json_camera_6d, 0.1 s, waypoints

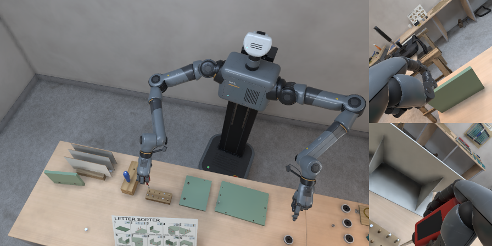R -196 286 1477, -3 59 80, -22 78 -58, 34, tips 1 18 121, 25 64 124, 6 73 125, -14 67 121. L 521 391 1301, -2 67 74, 16 -73 67, 0, tips 36 -77 95, 30 -110 121, 6 -40 65, -13 -38 59. Base. Camera 1638, 0 -56 -83
{"right": {"position": [-0.196, 0.286, 1.477], "rotation": [0.974, 0.198, -0.109, -0.224, 0.780, -0.584], "gripper": 0.034, "thumb": [0.001, 0.018, 0.121], "index": [0.025, 0.064, 0.124], "middle": [0.006, 0.073, 0.125], "ring": [-0.014, 0.067, 0.121]}, "left": {"position": [0.521, 0.391, 1.301], "rotation": [-0.987, -0.131, 0.090, 0.157, -0.730, 0.666], "gripper": 0.000, "thumb": [0.036, -0.077, 0.095], "index": [0.030, -0.110, 0.121], "middle": [0.006, -0.040, 0.065], "ring": [-0.013, -0.038, 0.059]}, "base": [0.000, 0.000, 0.000]}

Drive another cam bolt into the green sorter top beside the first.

{"right": {"position": [-0.164, 0.284, 1.477], "rotation": [0.974, 0.200, -0.107, -0.224, 0.779, -0.585], "gripper": 0.020, "thumb": [0.015, 0.064, 0.104], "index": [0.024, 0.040, 0.114], "middle": [0.006, 0.054, 0.119], "ring": [-0.013, 0.060, 0.119]}, "left": {"position": [0.522, 0.390, 1.301], "rotation": [-0.986, -0.140, 0.095, 0.167, -0.729, 0.664], "gripper": 0.000, "thumb": [0.036, -0.077, 0.095], "index": [0.030, -0.110, 0.121], "middle": [0.006, -0.040, 0.065], "ring": [-0.013, -0.038, 0.059]}, "base": [0.000, 0.000, 0.000]}
